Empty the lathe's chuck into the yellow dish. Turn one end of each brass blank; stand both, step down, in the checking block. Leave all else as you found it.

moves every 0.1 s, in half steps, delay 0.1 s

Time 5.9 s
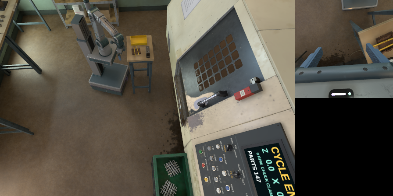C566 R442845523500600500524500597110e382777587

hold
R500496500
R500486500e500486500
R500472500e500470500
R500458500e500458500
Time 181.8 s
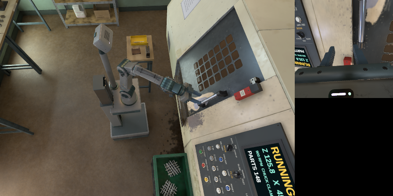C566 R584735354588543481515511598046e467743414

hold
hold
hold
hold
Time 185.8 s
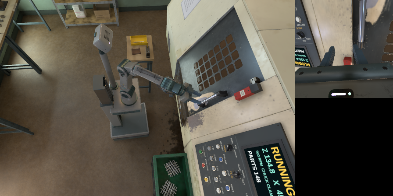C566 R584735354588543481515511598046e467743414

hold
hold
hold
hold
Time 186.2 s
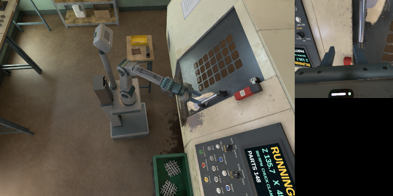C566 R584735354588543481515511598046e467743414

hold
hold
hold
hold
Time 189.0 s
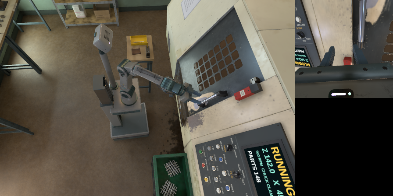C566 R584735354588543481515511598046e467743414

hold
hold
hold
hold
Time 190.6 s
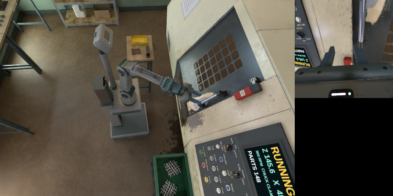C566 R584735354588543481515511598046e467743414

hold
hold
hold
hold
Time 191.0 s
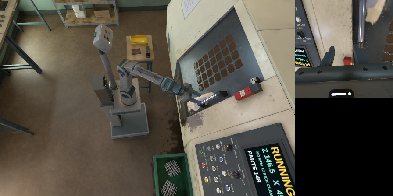C566 R584735354588543481515511598046e467743414

hold
hold
hold
hold
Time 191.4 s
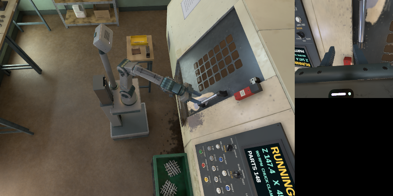C566 R584735354588543481515511598046e467743414

hold
hold
hold
hold
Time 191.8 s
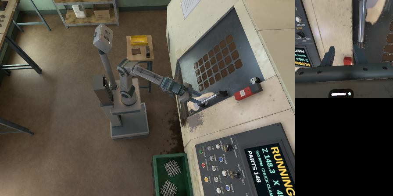C566 R584735354588543481515511598046e467743414

hold
hold
hold
hold
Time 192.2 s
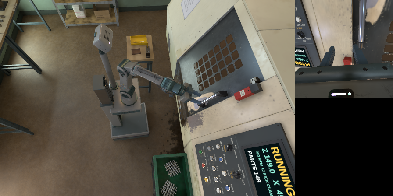C566 R584735354588543481515511598046e467743414

hold
hold
hold
hold
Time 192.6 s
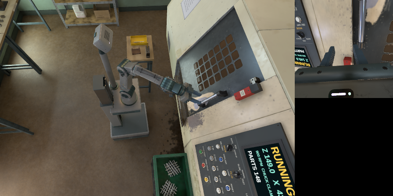C566 R584735354588543481515511598046e467743414

hold
hold
hold
hold
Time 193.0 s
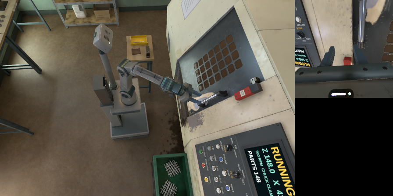C566 R584735354588543481515511598046e467743414

hold
hold
hold
hold
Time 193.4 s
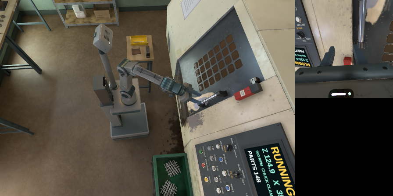C566 R584735354588543481515511598046e467743414

hold
hold
hold
hold
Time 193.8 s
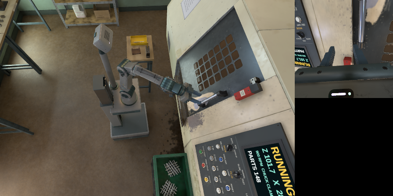C566 R584735354588543481515511598046e467743414

hold
hold
hold
hold
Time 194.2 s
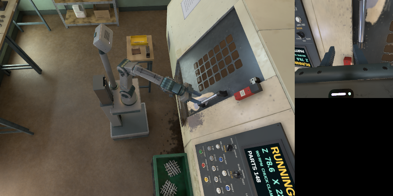C566 R584735354588543481515511598046e467743414

hold
hold
hold
hold
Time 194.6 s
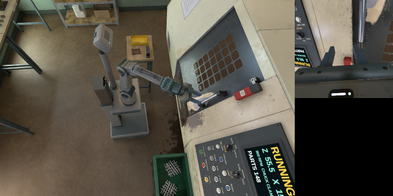C566 R584735354588543481515511598046e467743414

hold
hold
hold
hold
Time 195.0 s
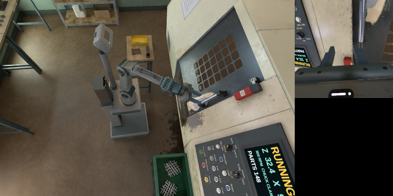C566 R584735354588543481515511598046e467743414

hold
hold
hold
hold
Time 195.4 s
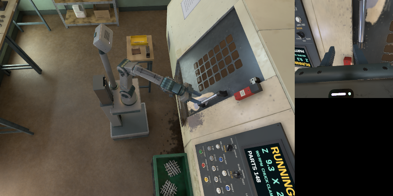C566 R584735354588543481515511598046e467743414

hold
hold
hold
hold
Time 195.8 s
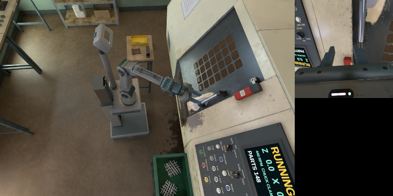C566 R584735354588543481515511598046e467743414

hold
hold
hold
hold
R504520511503494509500
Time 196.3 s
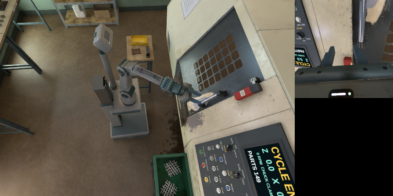C566 R584735354588543481515511598046e467743414

R509544520508488515500
R517570531512480524500
R520582536515476529500
R529580533514478527500
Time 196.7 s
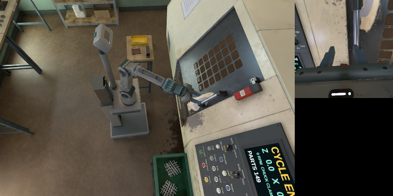C566 R586743358585552490507508599046e470743413

R538568527508484522500
R545554520506490513500
R552544515503494507500
R555536509501496504500
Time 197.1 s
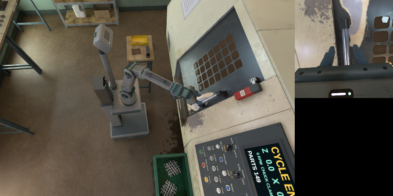C566 R594759364576565505493500600046e482745410

R558532506
R552526503
R540520503500500498460
R522510502500500498460
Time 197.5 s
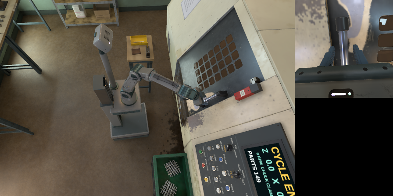C566 R606765365575566506492500600044e490748407

R508502501500500500471
hold
hold
hold
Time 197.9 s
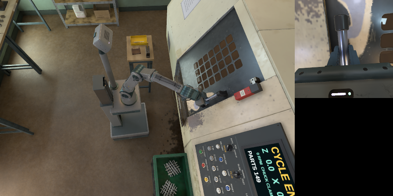C566 R607766366575566506492499600022e491748407

R503502521
R500502547
R497500587
R495500627
R493500663
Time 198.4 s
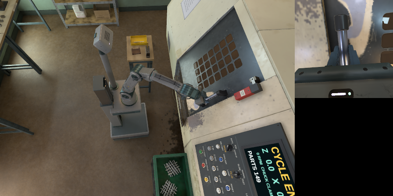C566 R606766370575566503496501600022e485746412

R492500679502492500500
R492500679
R492500667
R494502655
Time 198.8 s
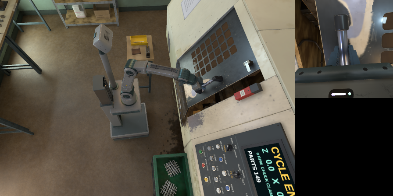C566 R604766401575566504495500600022e475743418

R495502651
R494502655
R493502659
R495502663
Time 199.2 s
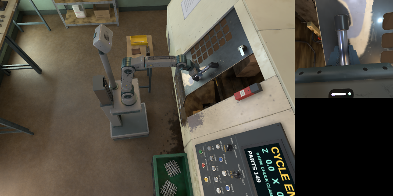C566 R602766423575566503495501600022e472743420

R495502663
R494502665
R495502661
R495502651
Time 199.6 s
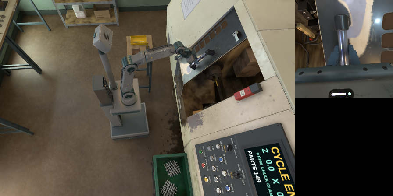C566 R599766454575566503496501600022e475744425

R496502633
R498502605
R499502575
R501502545
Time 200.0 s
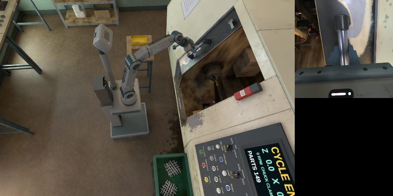C566 R598765476575566504494500600022e480745430

R503502521
hold
R505502509
R505502509500496500524
